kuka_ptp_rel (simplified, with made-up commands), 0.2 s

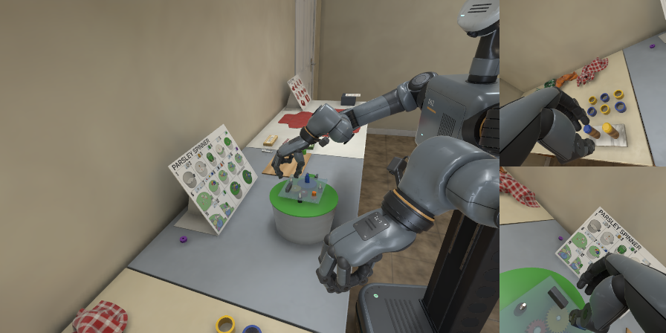R joints 56 27 -56 108 25 -98 75, 573 29 199, 4 0 -100, 100 -5 4, 35, tips 16 21 123, 26 72 125, 6 72 125, -13 40 67. L joints 97 125 -101 100 -80 52 -173, 475 519 289, -1 -1 -100, -97 -25 1, 23, tips 16 -27 124, 25 -67 125, 6 -67 125, -13 -40 66. Torso joints 692. Base. Camera 565 834 662, 15 -87 -47, -99 -13 -7

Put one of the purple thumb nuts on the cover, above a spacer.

R: PTP_REL {A1 -2.84, A2 5.08, A3 2.18, A4 3.92, A5 2.95, A6 5.72, A7 -7.82}
R: GRIP(36.8)
L: PTP_REL {A1 0.01, A2 0.03, A3 0.03, A4 0.05, A5 -0.03, A6 0.02, A7 0.03}
